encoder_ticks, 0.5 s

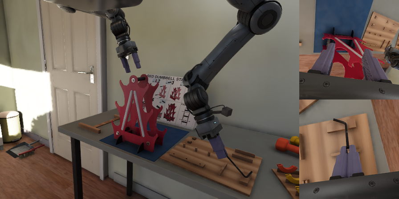R joints 61 33 -135 98 -69 -40 85, 222 -373 73, -4 -54 -84, -100 7 0, 4. L joints 82 52 -103 130 -54 -12 -15, 341 109 325, 4 -40 -92, 6 -91 40, 56. Torso joints 651. Base. Camera -415 -477 400, 82 52 -24, 54 -84 4
2741,2418,516,3158,1259,1591,3016,4,2980,2638,873,3525,1434,1912,1873,56,651,0,0,2048

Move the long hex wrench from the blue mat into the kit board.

2669,2528,608,3139,1464,1567,2755,6,2981,2637,873,3526,1434,1913,1874,56,651,0,0,2048
